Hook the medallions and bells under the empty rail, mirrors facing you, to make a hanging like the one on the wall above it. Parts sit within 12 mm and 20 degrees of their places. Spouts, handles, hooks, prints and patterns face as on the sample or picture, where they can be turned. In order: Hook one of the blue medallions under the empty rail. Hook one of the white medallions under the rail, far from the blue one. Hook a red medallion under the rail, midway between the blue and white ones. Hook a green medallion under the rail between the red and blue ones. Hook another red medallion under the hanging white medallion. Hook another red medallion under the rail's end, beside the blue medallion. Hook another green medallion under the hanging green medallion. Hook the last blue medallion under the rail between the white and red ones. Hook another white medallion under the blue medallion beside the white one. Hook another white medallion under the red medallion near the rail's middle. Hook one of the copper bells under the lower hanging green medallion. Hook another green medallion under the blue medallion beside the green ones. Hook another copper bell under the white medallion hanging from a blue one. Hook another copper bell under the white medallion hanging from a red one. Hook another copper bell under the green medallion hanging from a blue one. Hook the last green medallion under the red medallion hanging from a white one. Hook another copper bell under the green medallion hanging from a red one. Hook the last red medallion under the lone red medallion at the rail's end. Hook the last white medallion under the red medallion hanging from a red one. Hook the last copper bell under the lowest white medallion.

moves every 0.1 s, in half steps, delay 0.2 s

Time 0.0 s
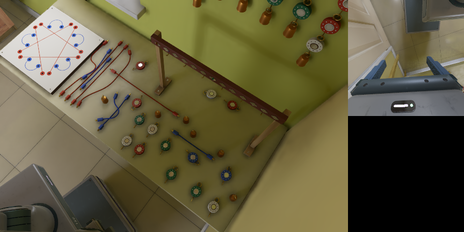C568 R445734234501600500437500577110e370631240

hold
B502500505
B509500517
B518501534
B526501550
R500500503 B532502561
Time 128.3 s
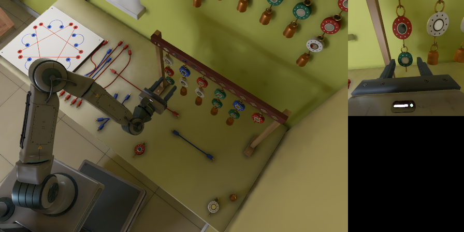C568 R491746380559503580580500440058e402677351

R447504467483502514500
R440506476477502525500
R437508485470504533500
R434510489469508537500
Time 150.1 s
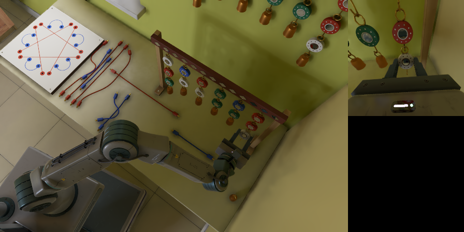C568 R566744325558522579580501441041e463682298

R503504505515500489500
hold
R500500500501500498500
R497500497
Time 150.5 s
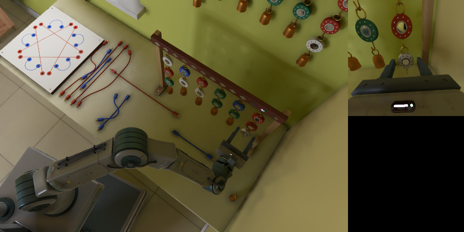C568 R567746327559504580581500441058e467688297

R484500482
R471498463500500500487
R462502445497504503500
R458504434495508506500
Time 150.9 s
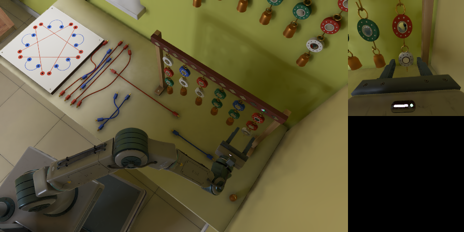C568 R565746324559504580580500441058e466686295

R456506422492514509500
R455512413490518515500
R456520409487522518500
R457522407487526518500
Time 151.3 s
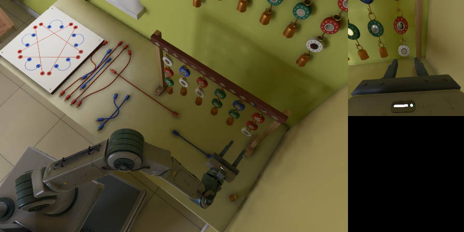C568 R556747309565511575575502434045e462677293

R461526406486530520500
R465530404485530521500
R471534406486532523500
R477540408486534523500
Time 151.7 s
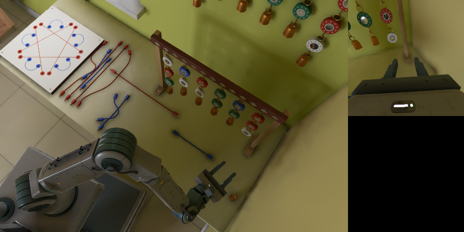C568 R547753288576527559560504420045e458670291

R490544419486534520500
R502550432486532517500
R517548457489524514500
R525538482491516508500
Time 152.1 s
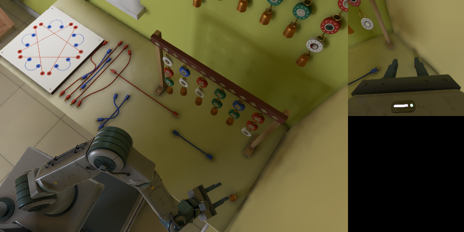C568 R544760271582542539541504409045e457669291

R517522496495508503500
R506508499
hold
hold
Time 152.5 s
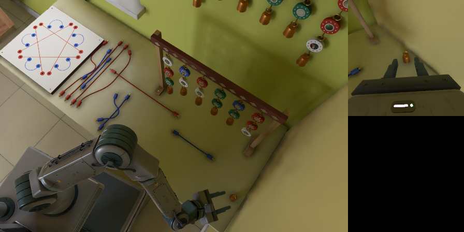C568 R548768266583550525529500404045e459674294

R525520508500504500500
R548538514500508500500
R551542517500506500500
R537532512500504500500
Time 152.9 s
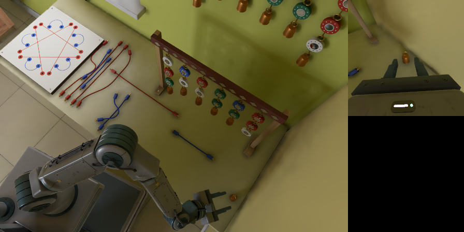C568 R551771267584550523527500404045e462678296

R522520505
R513512503500500500478
R507504501
hold
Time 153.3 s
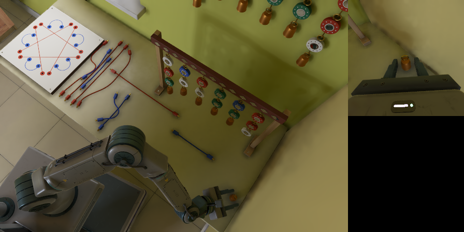C568 R558777269584550521524500403045e465684297

hold
R498498499
R500486500500500500495
R499470502
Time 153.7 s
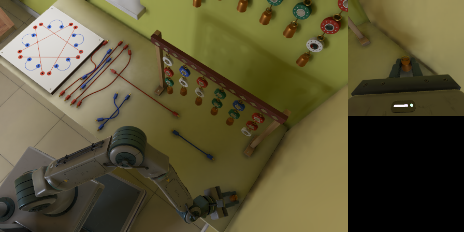C568 R559777269584550521525500403026e465684297

R497450513499494504500
R495436527498488506500
R492436553494476511500
R490448578490464515500
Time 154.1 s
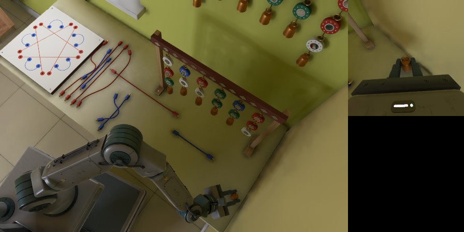C568 R558768272582552524529500404026e461676296

R492462595487456515500
R494474599489456514500
R497486604491456514500
R503494603493458512500
